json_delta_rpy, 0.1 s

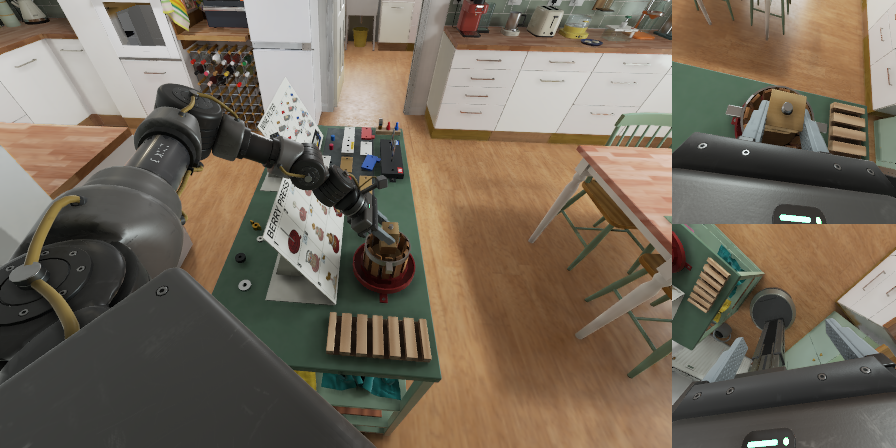R 321 -216 495, 0 0 -100, 0 -100 0, 110. L 595 255 171, 40 -59 -71, -83 -56 0, 40. Base. Head 38 46. Camera 113 50 736, 54 43 -72, 62 -78 0

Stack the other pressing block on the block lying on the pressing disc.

{"left": {"position": {"x": 0.1, "y": 0.1, "z": -5.1}, "grip": 0.01}}
